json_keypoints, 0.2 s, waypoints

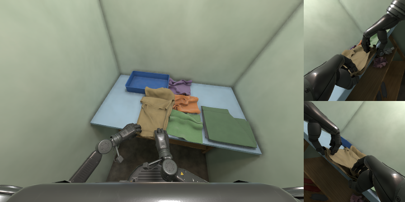R 313 -34 13, 57 8 -82, 81 11 57, 31, tips 15 24 124, 21 70 125, 4 71 125, -13 71 121, -28 73 109. L 335 92 13, 35 -40 -85, -57 63 -53, 15, tips 16 -35 123, 21 -63 124, 4 -67 125, -13 -64 122, -27 -65 109. Base. Head 0 50. Camera 66 1 667, 64 0 -77, 0 -100 0
{"right": {"points": [244.8, -43.5, 111.1, 292.2, -37.0, -1.9, 333.8, -31.4, 27.6], "thumb": [15.0, 23.9, 123.9], "index": [21.1, 69.9, 125.1], "middle": [4.1, 70.5, 125.1], "ring": [-12.8, 71.3, 121.2], "little": [-27.9, 73.4, 109.3]}, "left": {"points": [292.3, 139.3, 114.6, 324.8, 103.0, 3.4, 344.9, 80.7, 22.2], "thumb": [15.8, -34.8, 122.7], "index": [21.1, -63.1, 124.5], "middle": [3.9, -67.5, 124.8], "ring": [-12.7, -63.5, 121.9], "little": [-27.2, -65.2, 109.1]}, "base": [0.0, 0.0, 0.000], "head": [-0.001, 0.874]}

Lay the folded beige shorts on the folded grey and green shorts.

{"right": {"points": [244.9, -43.5, 111.2, 293.7, -36.8, -0.8, 332.7, -31.6, 26.7], "thumb": [15.5, 29.8, 122.9], "index": [21.1, 68.1, 124.6], "middle": [4.1, 68.6, 124.6], "ring": [-12.8, 65.9, 121.2], "little": [-27.9, 67.9, 109.3]}, "left": {"points": [291.9, 139.0, 114.9, 323.2, 104.0, 2.7, 345.5, 79.2, 23.5], "thumb": [15.3, -30.6, 123.9], "index": [21.2, -64.7, 124.5], "middle": [3.9, -67.6, 124.9], "ring": [-12.7, -63.6, 121.9], "little": [-27.2, -65.4, 109.1]}, "base": [0.0, -0.2, 0.000], "head": [-0.003, 0.873]}
